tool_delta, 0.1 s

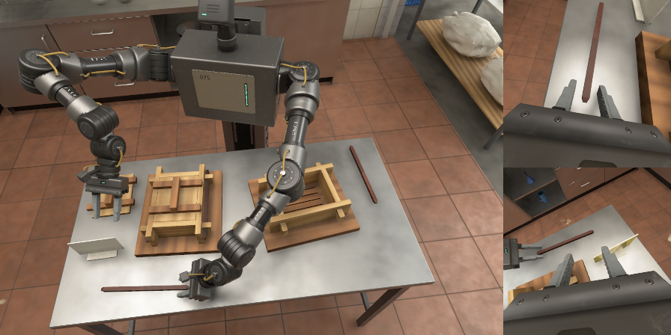R -461 847 462, -12 71 -70, -99 0 17, 53. L -252 1033 307, -72 69 -1, -2 0 100, 40. Base. Camera 1849, -3 80 60, 100 3 0

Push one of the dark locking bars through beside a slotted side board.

L500500500499499499460 B500500500
